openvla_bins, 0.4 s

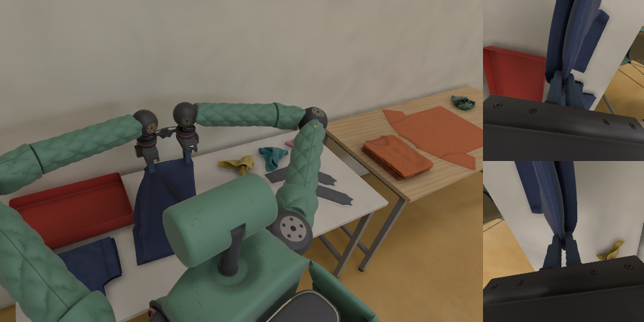R -217 -7 1263, -9 76 64, -46 -60 65, 9. L -344 28 1206, -8 76 65, 46 61 -65, 8. Base. Camera 1990, 9 -76 -65

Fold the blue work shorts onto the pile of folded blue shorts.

143 118 79 129 126 127 13 144 120 78 129 125 126 12 128 128 128
